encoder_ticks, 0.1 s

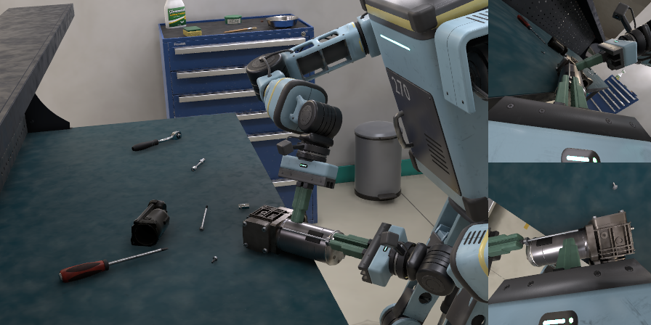R joints 90 10 -98 113 -134 75 62, 373 83 86, 32 30 -90, 71 -70 2, 0. L joints 6 64 -51 120 -128 -32 5, 315 182 68, 71 -71 1, -63 -63 46, 7. Torso joints 468. Base. Camera 655 1385 697, -13 -93 -34, -99 15 -5
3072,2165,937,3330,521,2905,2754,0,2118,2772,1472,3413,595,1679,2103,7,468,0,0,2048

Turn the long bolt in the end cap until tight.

3065,2163,930,3317,519,2897,2750,0,2112,2771,1483,3415,591,1686,2057,17,467,0,0,2048
